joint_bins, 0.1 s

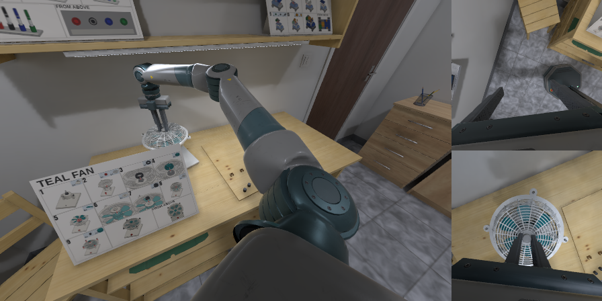R joints 103 41 -107 59 -78 88 76, 740 -437 191, 0 -1 -100, -87 -50 1, 23. L joints 14 116 5 110 121 -98 21, 378 532 386, 0 0 -100, 0 -100 0, 128. Torso joints 670. Base. Head -56 40. Camera 103 -70 605, 43 -63 -64, -83 -56 0

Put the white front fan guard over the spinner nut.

128 128 128 129 128 128 129 0 128 128 128 128 128 128 128 255 128 128 128 128 128 128
